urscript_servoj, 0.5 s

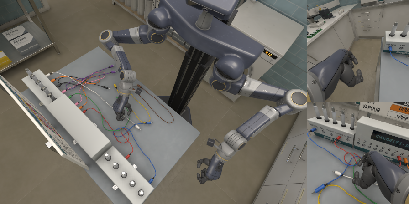R joints 50 66 -98 114 36 -58 82, 471 -58 67, 0 43 -90, 100 0 0, 9, tips 18 30 107, 18 65 108, 6 43 74, -10 40 66, -21 39 59. L joints 101 97 -103 114 69 -35 69, 440 398 130, 24 -34 -91, -82 -58 0, 10, tips 17 -29 106, 18 -64 108, 7 -44 74, -10 -40 66, -21 -39 60. Torso joints 578. Base. Camera 711 251 982, -40 -26 -88, -68 73 10
servoj([0.8763, 1.1534, -1.7188, 1.9900, 0.6306, -1.0107, 1.4253]) # right
rq_move(231) # right
set_thumb([0.018, 0.030, 0.107]) # right
set_index([0.018, 0.065, 0.108]) # right
set_middle([0.006, 0.043, 0.074]) # right
set_ring([-0.010, 0.040, 0.066]) # right
set_little([-0.021, 0.039, 0.059]) # right
servoj([1.7640, 1.6993, -1.8045, 1.9907, 1.2097, -0.6025, 1.2089]) # left
rq_move(229) # left
set_thumb([0.017, -0.029, 0.106]) # left
set_index([0.018, -0.064, 0.108]) # left
set_middle([0.007, -0.044, 0.074]) # left
set_ring([-0.010, -0.040, 0.066]) # left
set_little([-0.021, -0.039, 0.060]) # left
set_torso([0.578])
set_base([0.000, 0.000, 0.0000])

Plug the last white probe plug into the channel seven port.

servoj([0.8807, 1.1543, -1.7203, 1.9818, 0.6378, -1.0004, 1.4172]) # right
rq_move(229) # right
set_thumb([0.018, 0.029, 0.107]) # right
set_index([0.017, 0.065, 0.108]) # right
set_ring([-0.010, 0.041, 0.066]) # right
servoj([1.7530, 1.6983, -1.8025, 1.9897, 1.2004, -0.6101, 1.2226]) # left
set_index([0.017, -0.065, 0.107]) # left
set_little([-0.022, -0.039, 0.060]) # left
set_base([-0.031, 0.031, 0.0009])
